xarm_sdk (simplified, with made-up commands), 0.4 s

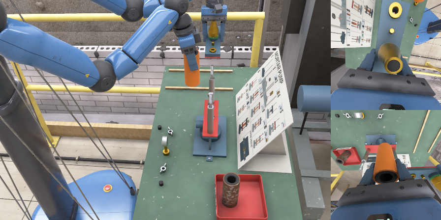R 557 81 355, 20 1 -98, -5 100 0, 54. L 647 268 329, -3 -25 -97, -99 12 0, 56. Base. Camera 521 -893 1048, -6 73 -68, 100 1 -8
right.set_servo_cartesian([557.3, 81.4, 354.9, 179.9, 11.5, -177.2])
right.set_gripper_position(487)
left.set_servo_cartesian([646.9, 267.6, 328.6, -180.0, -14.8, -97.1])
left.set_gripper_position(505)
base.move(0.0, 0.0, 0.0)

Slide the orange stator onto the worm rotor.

right.set_servo_cartesian([612.6, 53.2, 364.6, 180.0, 11.6, -185.5])
right.set_gripper_position(361)
left.set_servo_cartesian([646.1, 267.3, 331.2, -179.9, -15.1, -97.1])
left.set_gripper_position(366)
base.move(-0.2, 0.0, 0.0)
